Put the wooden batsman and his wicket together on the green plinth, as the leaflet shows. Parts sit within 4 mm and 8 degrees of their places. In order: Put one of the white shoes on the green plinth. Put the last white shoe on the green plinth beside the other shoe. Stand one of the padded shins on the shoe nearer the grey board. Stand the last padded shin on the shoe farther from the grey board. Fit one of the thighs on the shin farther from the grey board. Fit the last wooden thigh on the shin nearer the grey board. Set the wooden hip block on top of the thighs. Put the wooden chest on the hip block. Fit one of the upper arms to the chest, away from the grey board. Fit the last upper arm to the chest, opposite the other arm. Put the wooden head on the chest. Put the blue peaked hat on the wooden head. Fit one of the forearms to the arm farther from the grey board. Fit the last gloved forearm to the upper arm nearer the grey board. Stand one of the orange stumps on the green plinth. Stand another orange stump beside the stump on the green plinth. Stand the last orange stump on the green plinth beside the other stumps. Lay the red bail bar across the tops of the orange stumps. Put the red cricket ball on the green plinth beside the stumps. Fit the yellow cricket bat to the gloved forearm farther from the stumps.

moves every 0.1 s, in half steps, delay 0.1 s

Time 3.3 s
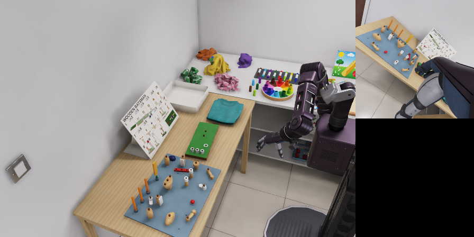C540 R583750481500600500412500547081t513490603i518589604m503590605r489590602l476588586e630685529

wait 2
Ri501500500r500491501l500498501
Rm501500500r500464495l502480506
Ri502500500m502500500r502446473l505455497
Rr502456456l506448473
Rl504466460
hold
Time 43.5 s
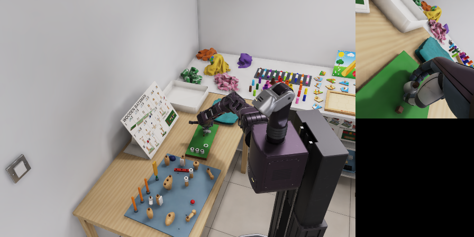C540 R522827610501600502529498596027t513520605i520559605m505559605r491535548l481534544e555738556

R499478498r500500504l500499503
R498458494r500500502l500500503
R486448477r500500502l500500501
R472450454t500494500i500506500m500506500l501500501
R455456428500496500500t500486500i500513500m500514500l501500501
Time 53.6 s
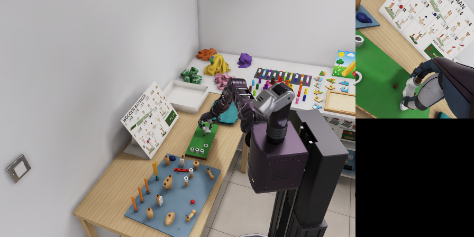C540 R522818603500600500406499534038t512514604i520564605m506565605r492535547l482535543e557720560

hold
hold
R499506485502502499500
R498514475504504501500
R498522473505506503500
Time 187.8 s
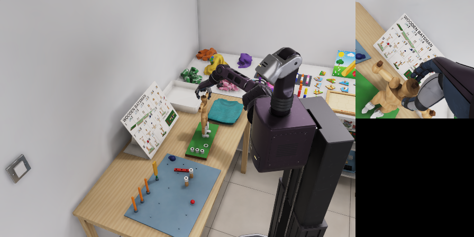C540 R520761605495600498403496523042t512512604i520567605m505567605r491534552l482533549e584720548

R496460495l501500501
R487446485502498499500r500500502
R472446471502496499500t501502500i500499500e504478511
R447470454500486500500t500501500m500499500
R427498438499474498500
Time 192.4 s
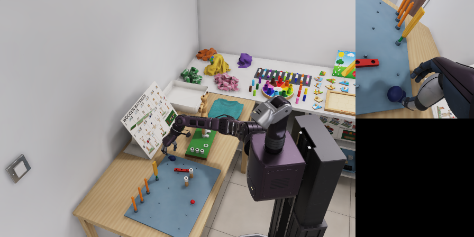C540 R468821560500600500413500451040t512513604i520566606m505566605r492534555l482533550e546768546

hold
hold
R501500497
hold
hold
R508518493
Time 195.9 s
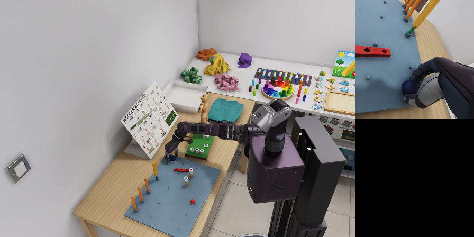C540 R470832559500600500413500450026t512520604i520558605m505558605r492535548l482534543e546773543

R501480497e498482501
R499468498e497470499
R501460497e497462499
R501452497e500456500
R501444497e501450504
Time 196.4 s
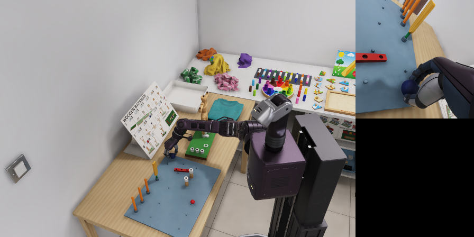C540 R470824559500600500413500450026t512519604i520558605m505558605r492535547l482535543e546765544

R501444497e501450504
R501450497e498452501
R501452497e498454501
R499456498e497456499
R500454500e498456501
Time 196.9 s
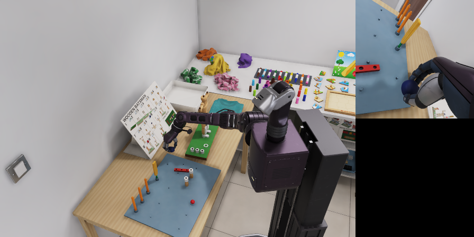C540 R470811559500600500413500450026t512519604i520558605m505558605r492535547l482535543e547753544

R501456497e497458499
R501454497e499456498
R501452497e497454499
R501454497e497454499
R501454497e497454499
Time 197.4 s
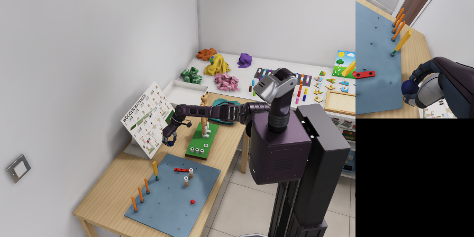C540 R470799559500600500413500450026t512519604i520558605m505558605r492535547l482535543e547741544

R501454497e498454501
R499454498e498456501
R499454498e498458501
R501458497e497458499
R501454497e497454499
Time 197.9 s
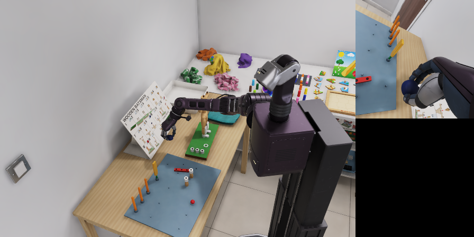C540 R470788559500600500413500450026t512519604i520558605m505558605r492535547l482535543e547730544

R501454497e497454499
R499450498e498454501
R501458497e497458499
R501456497e497456499
R501454497e497454499
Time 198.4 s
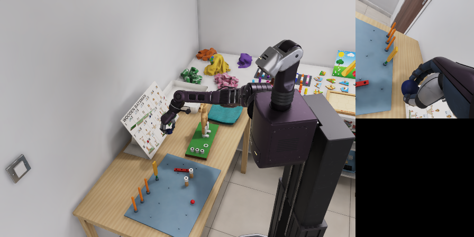C540 R470777559500600500413500450026t512519604i520558605m505558605r492535547l482535543e547719544

R501456497e497454499
R501466497e494460496
R501476497e494470496
R501486497e495484497
hold
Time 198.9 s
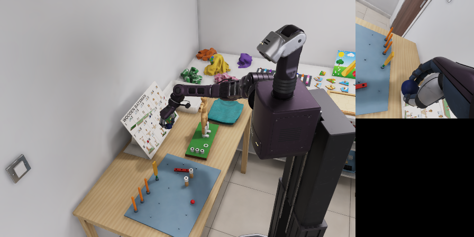C540 R471770559500600500413500450026t512519604i520558605m505558605r492535547l482535543e546710543

hold
hold
Re500492506
Re501480516
Re499468523
R499498498e497464524
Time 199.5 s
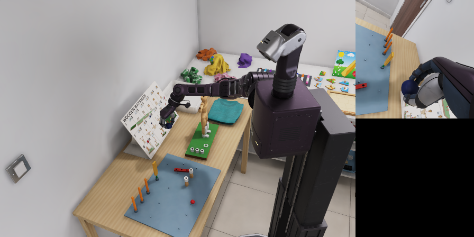C540 R470770559500600500413500450026t512519604i520558605m505558605r492535547l482535543e547707546

Re494464521
Re493466517
Re492468515
Re491472511
R509488503
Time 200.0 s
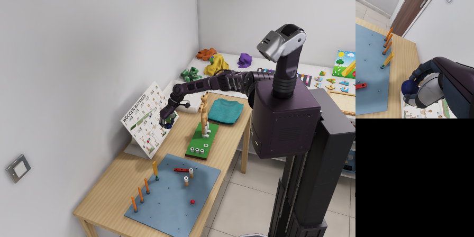C540 R470770559500600500413501450026t512519604i520558605m505558605r492535547l482535543e545698551

R521474514e514468518
R530470520498508501500e527460523
R529474518498520501500
R527480517500532500500
R524482515500538500500t502512497m499496499r499501499
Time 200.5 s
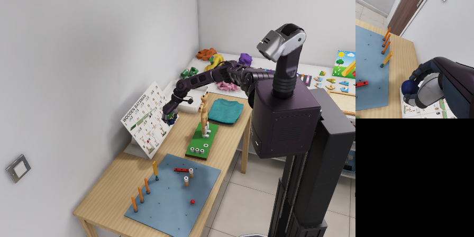C540 R475765563500600500409500458026t512519604i520558605m505558605r492535547l482535543e551688556

R522482516500540500500t502514497m499495499
R524484515500540500500t502515496i500492498m499494498
R525484517500540500500
R525486517500540500500m500494498
R520488515500534500500i499492498
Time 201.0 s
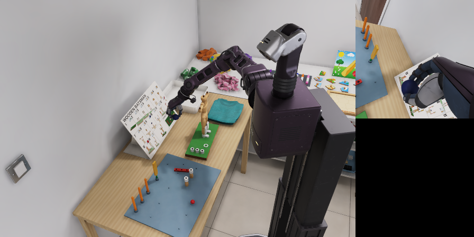C540 R482761568500600500400500492025t513520604i521558605m504558605r491536547l482535543e554673560

R516490510500526500500
R513492508499522498500
R513492506499520498500
R512492504500522500500
R511492503502524499500
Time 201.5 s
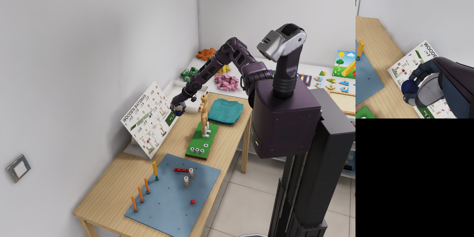C540 R485759572500600499401501513025t513520604i521558605m505558605r491536547l482535543e553666560

R514492504502524499500
R516492505503526501500
R519486513501532502500e511484503
R522486516501536502500e515484501
R527486518500540500500e515486501
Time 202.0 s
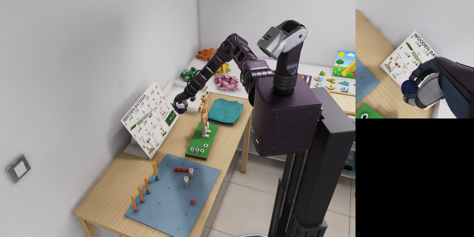C540 R489757575500600500407500536025t513520604i521558605m505558605r491536547l482535543e555662561

R529486518500542500500e511484501
R527488517500540500500e506486500
R525490517500540500500
R525488517499540498500
R525488519500540500500
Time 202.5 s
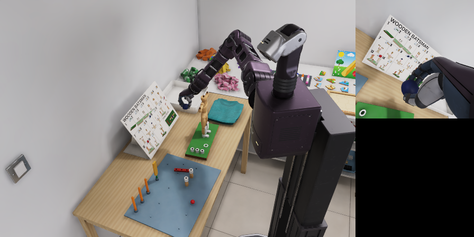C540 R496754580500600500425500566025t513520604i521558605m505558605r491536547l482535543e557658561

R525488517502540499500
R525488517502540499500t500514496
R525488517499540498500
R525490519499540498500
R525490519500540500500
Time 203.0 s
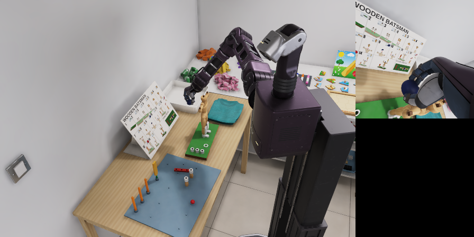C540 R502751585500600499453501588026t513520604i521558605m505558605r491536547l482535543e558656561

R525490519500540500500
R527490517500540500500
R525490517502540499500
R525490517502540499500
R525490519500540500500
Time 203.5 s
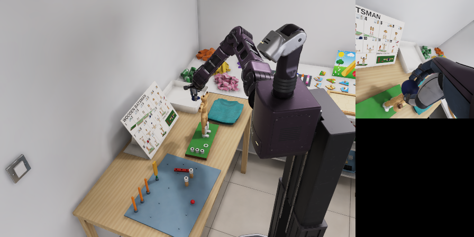C540 R508748591500600500487500599026t512520604i521558605m505558605r491536547l482535543e558655560

R525492519500540500500
R525492519499540498500
R525492517499540498500
R525492519500540500500
R525494519500540500500
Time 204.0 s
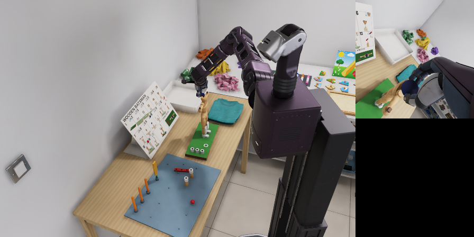C540 R515747596500600499522501598026t512520604i521558605m505558605r491536547l482535543e558656561

R527494518502540499500
R525494517502538499500
R524494515500534500500
R525496517500524500500
R525496517499516498500
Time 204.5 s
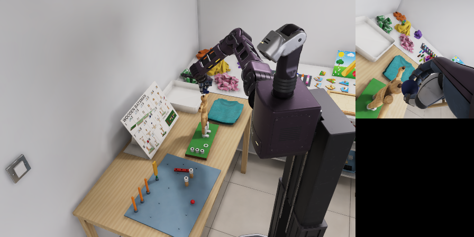C540 R521746601499600500550501587026t512520604i521558605m505558605r491536547l482535543e558657561

R516498511501508497500
R505498503502504499500
hold
R499498496500500500500i498491498m501493498
hold
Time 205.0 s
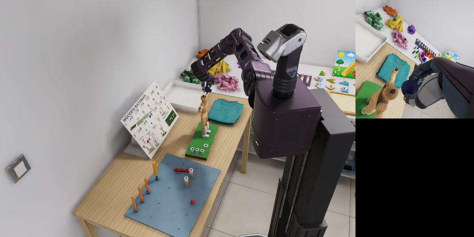C540 R524745603500600500557500582026t512520604i521558605m505558605r491536547l482535543e558657561

hold
R494506500
R482516504
R476528504501500497500t501510498i499494499m499496499
R480534502
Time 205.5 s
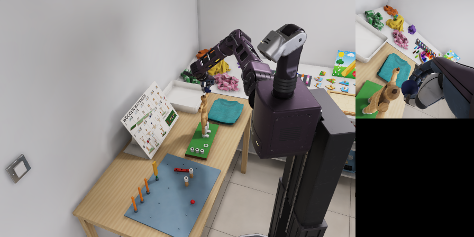C540 R522747604500600500557500582025t512520604i520558605m506558605r491536547l482535543e556662561

R489532499501498497500
R496522499
R501514497
R501510496
R501508497
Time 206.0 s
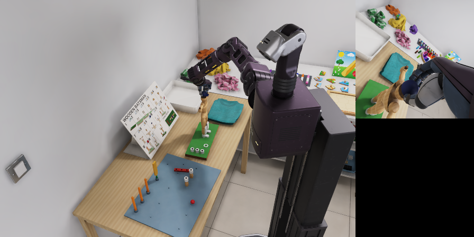C540 R520754605502600500556499583026t512520604i520558606m505558605r491536547l482535543e554668560

R499508498
R499506498
hold
hold
hold
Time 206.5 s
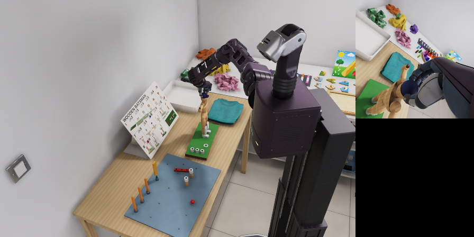C540 R520756605502600500556499583026t512520604i520558606m505558605r491536547l482535543e554669560

hold
R501502497
R499506498
R499508496
R499506496t501508499i499495499m500497499
Rt500503500i500498500m500499500
Rt500499500i500501500m500501500
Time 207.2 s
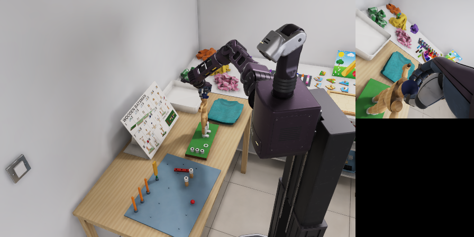C540 R520757605502600500556499583026t512519604i520558606m505558605r491536547l482535543e553670560

Rt500497500i500503500m500503500
Rt500495500i500505500m500505500
Rt500493500i500508500m500507500r500499503l500499503
Rt500496500i500506500
Ri500503500r500498506l501498505
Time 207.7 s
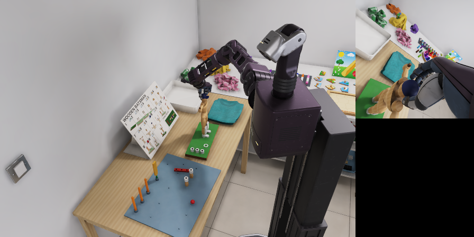C540 R520757605502600500556499583041t512513605i520566606m505565605r491535549l481534545e553671560

Rt501500500r500499503l500499502
Rl501498503
R501496497r500500502
R501480497
R497462497l500500501
R473452490r500500502
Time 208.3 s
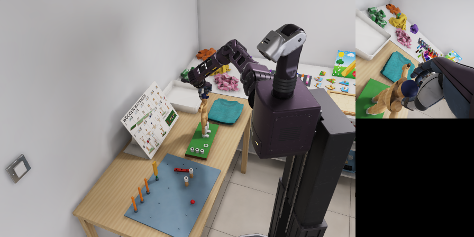C540 R520755605502600501556499583042t513512604i520567606m505566605r491534553l482532549e554668560

R449458481500496500500i500499500m500499500l500501501
R432484455500486500500t500505499i500497499m500497499
R431512430500478500500t500504500i500496500m500496500
R438532413500474500500t500506500i500497500
R448542408500472500500t500501500
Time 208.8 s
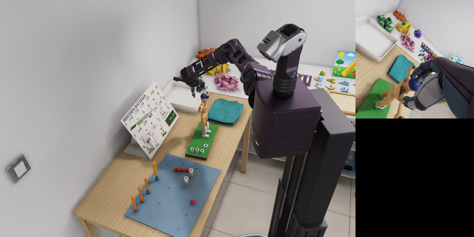C540 R507751595502600501547499588035t513516604i520564605m505563605r491534555l482533550e551672560

R461550408498472501500
R467556406498472501500t500498500
R471560406499472503500
R474564408501472502500
R479566410500472500500
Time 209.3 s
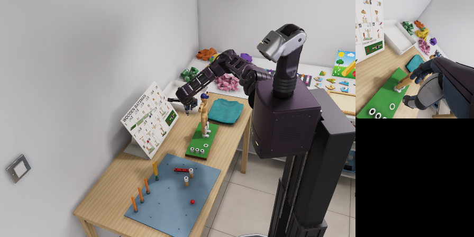C540 R497764571501600500524499597034t513516604i520563606m505562605r491534555l482533550e546685556

R483568411500472500500
R488568413499472503500e479554473
R491572410499472503500
R495574413498472501500
R498578417500472500500
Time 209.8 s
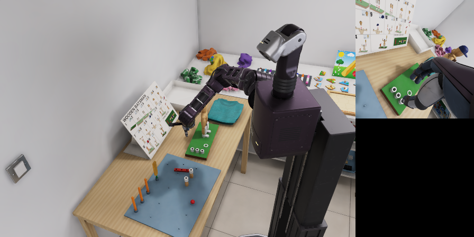C540 R493782549500600500500500600034t513516604i520563606m505562605r491534555l482533550e542700549

R503580421500472500500
R508582423501472502500
R515582430500474500500
R516574440498476501500
R518562454498482501500
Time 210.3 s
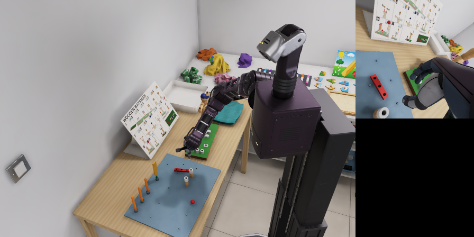C540 R495803531501600500476500597034t513516604i520563606m505562605r491534555l482533550e541715537

R517548467501488502500
R513528481e499514484
hold
hold
R500500500
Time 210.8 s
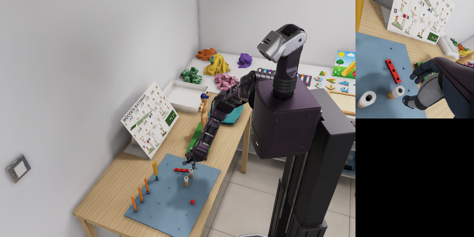C540 R498811525500600500469500595034t513516604i520563606m505562605r491534555l482533550e541719533

hold
hold
R494518494
R491536490
R491544492
R497536497t500505500i500495500m500495500
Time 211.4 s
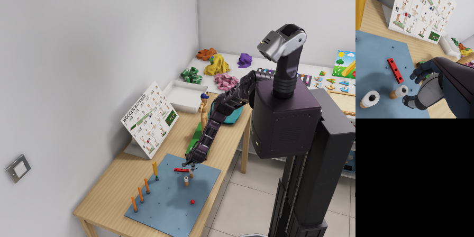C540 R497816524500600500469500595034t513516604i520563606m505562605r491534555l482533550e539723528

R499526498
R501516497
R501508497t500504499i500497499m500498499
Rt500499500i500499500m501500500
Rt499500500
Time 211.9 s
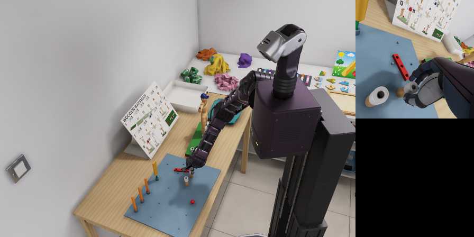C540 R496821524500600500469500595023t513522604i520557605m505557605r491534555l482533550e539725525

Rt500502500i500496500m500496500
Rt500503500i500495500m500495500
Rt500504500i500494500
Rt500503500i500495500m500495500
Rt500498500i500499500m500495500
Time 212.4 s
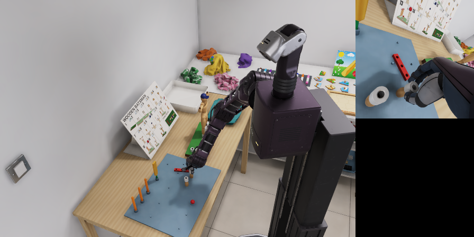C540 R496821524500600500469500595017t513523604i520553606m506553605r491534555l482533550e539725525

Rt500501500i499498500m500499500
Rt501507499i499497499m500499499r500500499l501500499
Rt501511497i499495498r500500497l501500498
Rt500508498i500496498
Rt500508498i499495498m499497498l501500498
